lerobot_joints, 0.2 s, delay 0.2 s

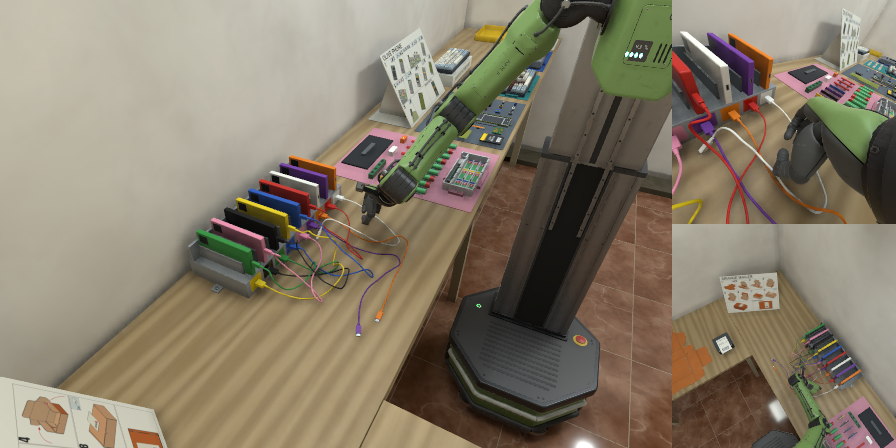R joints 1 33 80 -107 153, 317 -514 59, 13 -30 -95, -91 -41 1, 8, tips 17 30 106, 18 63 108, 6 44 74, -10 41 66. Torso joints 838. Base. Camera 1167 -134 789, -68 -37 -63, -46 89 -2
{"j1.pos": 1.2, "j2.pos": 33.4, "j3.pos": 79.9, "j4.pos": -107.4, "j5.pos": 153.2, "grip.pos": 8, "thumb_x.pos": 17.4, "thumb_y.pos": 30.4, "thumb_z.pos": 106.0, "index_x.pos": 18.0, "index_y.pos": 63.4, "index_z.pos": 107.6, "middle_x.pos": 6.1, "middle_y.pos": 43.5, "middle_z.pos": 74.2, "ring_x.pos": -9.7, "ring_y.pos": 40.6, "ring_z.pos": 66.2, "t1.pos": 838.2, "forward.pos": 0.0, "left.pos": 0.0, "turn_left.pos": 0.0}

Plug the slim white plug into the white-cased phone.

{"j1.pos": 3.6, "j2.pos": 32.3, "j3.pos": 76.6, "j4.pos": -108.2, "j5.pos": 158.4, "grip.pos": 8, "thumb_x.pos": 17.4, "thumb_y.pos": 30.3, "thumb_z.pos": 106.0, "index_x.pos": 18.0, "index_y.pos": 63.4, "index_z.pos": 107.6, "middle_x.pos": 6.1, "middle_y.pos": 43.5, "middle_z.pos": 74.3, "ring_x.pos": -9.7, "ring_y.pos": 39.7, "ring_z.pos": 65.9, "t1.pos": 838.2, "forward.pos": 0.0, "left.pos": 0.0, "turn_left.pos": 0.0}
